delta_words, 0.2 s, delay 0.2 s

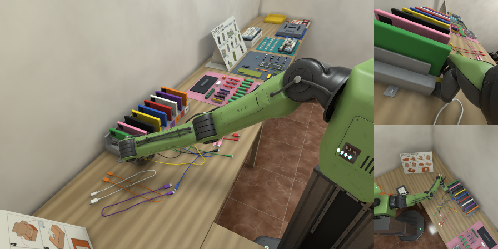R -208 771 722, -22 96 17, 59 -1 81, 3, tips 11 35 105, 19 61 108, 7 45 63, -11 43 56. Base. Camera 789, -2 63 78, 100 2 0

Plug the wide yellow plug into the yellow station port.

R right 7 up 10 near 4 tipaway 2 tipright 1 open 10t504492501i499506499m500499506r500499505 B500500500
